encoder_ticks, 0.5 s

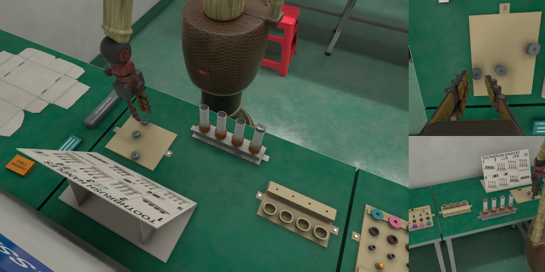R joints 9 18 42 94 1 26 -102, 525 -78 77, -1 1 -100, 100 5 -1, 34. Torso joints 298. Base. Camera 895 423 787, -47 -29 -84, -50 86 -2
2152,2258,2529,3119,2055,2340,883,34,298,0,0,2048

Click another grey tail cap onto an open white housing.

2150,2278,2539,3109,2045,2315,893,34,298,0,0,2048
